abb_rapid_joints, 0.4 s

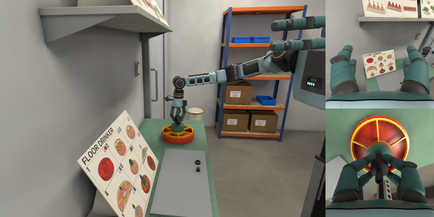R joints 34 63 -33 64 69 -83 128, 461 -551 118, 0 0 -100, -74 -67 0, 12, tips 20 -15 129, 19 14 130, -19 13 129, -19 -14 130. L joints 46 83 -21 138 -105 28 -61, 477 150 567, 76 -65 -7, -65 -76 1, 112, tips 19 66 131, 19 -66 131, -19 -66 131, -19 66 131. Torso joints 845. Base. Camera 814 531 560, -22 -92 -31, -97 24 -1
T_ROB_R: MoveAbsJ [34.1,63.2,-33.3,64.1,68.7,-83.5,128.0], vmax, fine, tool0;
T_ROB_R: g_MoveTo 12.3;
T_ROB_R: Set_thumb [19.5,-14.9,129.2];
T_ROB_R: Set_index [18.6,13.6,129.5];
T_ROB_R: Set_middle [-18.6,13.4,129.5];
T_ROB_R: Set_ring [-18.6,-14.3,129.5];
T_ROB_L: MoveAbsJ [45.6,83.2,-21.1,137.6,-105.1,27.5,-60.6], vmax, fine, tool0;
T_ROB_L: g_MoveTo 111.7;
T_ROB_L: Set_thumb [18.6,66.1,131.0];
T_ROB_L: Set_index [18.6,-66.1,131.0];
T_ROB_L: Set_middle [-18.6,-66.1,131.0];
T_ROB_L: Set_ring [-18.6,66.2,131.0];
Set_torso [844.7];
Set_base [0.0,0.0,0.0];

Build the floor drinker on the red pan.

T_ROB_R: MoveAbsJ [34.3,63.5,-33.2,64.3,68.8,-84.0,128.4], vmax, fine, tool0;
T_ROB_R: g_MoveTo 17.7;
T_ROB_R: Set_thumb [19.4,-18.5,129.3];
T_ROB_R: Set_index [18.6,17.2,129.7];
T_ROB_R: Set_middle [-18.6,17.1,129.8];
T_ROB_R: Set_ring [-18.6,-17.8,129.8];
Set_base [0.0,0.1,0.0];
